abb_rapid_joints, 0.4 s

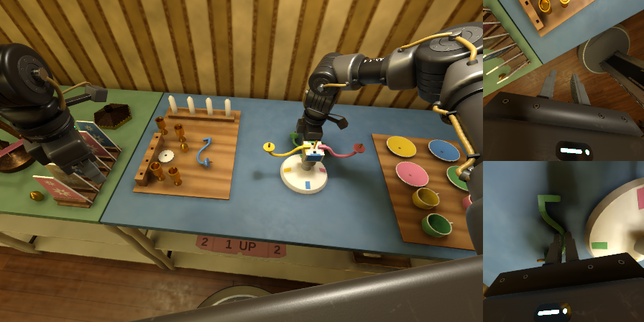R joints 92 29 -124 75 -59 10 62, 595 -314 773, 0 0 -100, -97 23 0, 8. L joints 133 33 -124 132 -60 21 -53, 411 234 1011, 0 0 -100, -83 -55 0, 29. Torso joints 690. Base. Camera 123 -12 1377, 59 -9 -80, -16 -99 0
T_ROB_R: MoveAbsJ [92.1,28.8,-123.5,74.9,-58.7,9.9,61.8], vmax, fine, tool0;
T_ROB_R: g_MoveTo 8.2;
T_ROB_L: MoveAbsJ [132.7,32.7,-124.2,131.6,-60.2,20.7,-52.9], vmax, fine, tool0;
T_ROB_L: g_MoveTo 28.5;
Set_torso [690.4];
Set_base [0.0,0.0,0.0];

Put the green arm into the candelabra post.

T_ROB_R: MoveAbsJ [95.3,30.2,-122.6,78.0,-60.9,10.8,61.3], vmax, fine, tool0;
T_ROB_R: g_MoveTo 0.1;
T_ROB_L: MoveAbsJ [132.8,32.8,-124.2,131.8,-60.2,20.7,-52.7], vmax, fine, tool0;
